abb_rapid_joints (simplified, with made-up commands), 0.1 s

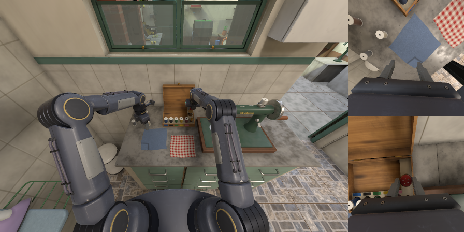R joints -11 66 -18 49 -8 45 9, 738 -169 98, 38 -1 -92, -3 -100 0, 34. L joints -2 42 7 82 -28 62 -30, 542 172 143, -1 0 -100, -80 -60 1, 60. Torso joints 585. Base. Camera 55 -3 740, 69 -3 -73, -4 -100 0
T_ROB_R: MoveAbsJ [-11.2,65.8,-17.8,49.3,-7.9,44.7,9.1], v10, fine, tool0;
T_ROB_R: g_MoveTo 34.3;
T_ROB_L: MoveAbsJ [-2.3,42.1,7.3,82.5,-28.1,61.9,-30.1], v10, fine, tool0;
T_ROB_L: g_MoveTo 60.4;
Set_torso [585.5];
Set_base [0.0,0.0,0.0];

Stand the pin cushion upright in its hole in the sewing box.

T_ROB_R: MoveAbsJ [-11.0,66.5,-17.8,49.3,-7.9,44.1,9.1], v30, fine, tool0;
T_ROB_R: g_MoveTo 0.0;
Set_base [0.0,0.1,0.0];
